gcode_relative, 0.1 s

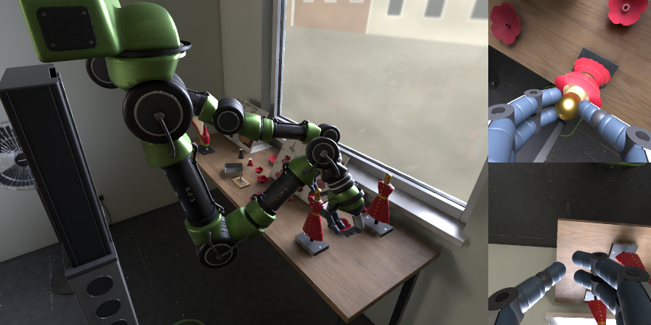R 477 -381 1188, 17 3 -98, -18 98 0, 7, tips 0 -13 145, 12 11 146, -12 11 147. L 670 -105 1079, -11 29 -95, 33 -89 -31, 17, tips 0 16 144, 12 -17 146, -12 -19 146. Base. Camera -54 -763 1737, 45 75 -49, 85 -52 -2

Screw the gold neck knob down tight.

T1 G91 G1 X0.0 Y0.0 Z0.0 A0.0 B0.0 C0.0 S7.4
T2 G91 G1 X-0.4 Y-0.3 Z-0.2 A-0.3 B0.2 C-12.0 S2.5
T2 M100 (middle) 0.0 -1.0 0.7
